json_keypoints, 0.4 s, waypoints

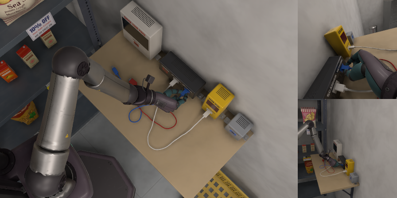R 623 44 47, 85 12 -51, 12 -99 -2, 0, tips 11 38 123, 15 63 125, 7 45 62, -10 43 56, -22 42 51. Camera 269 -247 1275, 18 27 -95, 83 -56 0
{"arm": {"points": [521.2, 29.5, 108.1, 622.0, 53.7, 46.9, 624.5, 33.6, 46.4], "thumb": [11.4, 38.5, 122.5], "index": [15.2, 62.5, 125.2], "middle": [6.7, 45.1, 62.5], "ring": [-9.7, 43.2, 55.8], "little": [-21.8, 41.9, 50.7]}}

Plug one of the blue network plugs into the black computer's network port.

{"arm": {"points": [524.4, 31.2, 108.0, 624.3, 66.5, 48.1, 629.7, 26.3, 47.1], "thumb": [15.8, 19.8, 124.5], "index": [15.2, 72.3, 125.2], "middle": [5.8, 43.5, 72.8], "ring": [-10.1, 40.2, 65.7], "little": [-20.7, 38.7, 59.3]}}
